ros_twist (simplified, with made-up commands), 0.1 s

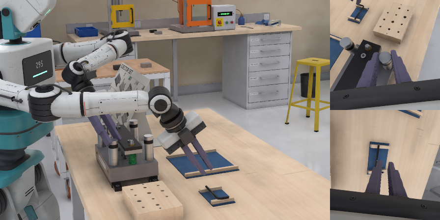R 742 -182 96, 42 32 -85, 72 45 53, 14. L 444 -129 147, 59 -32 -74, -47 -88 1, 29. Base. Camera 954 -1492 636, -23 94 -27, 97 23 -3

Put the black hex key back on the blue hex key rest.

right_twist: {linear: {x: 0.000, y: 0.000, z: 0.000}, angular: {x: 0.00, y: 0.00, z: 0.00}}
right_gripper: {position: 0.014}
left_twist: {linear: {x: 0.002, y: 0.000, z: -0.008}, angular: {x: 0.01, y: 0.02, z: 0.00}}
left_gripper: {position: 0.044}
cmd_vel: {linear: {x: 0.000, y: 0.000}, angular: {z: 0.00}}
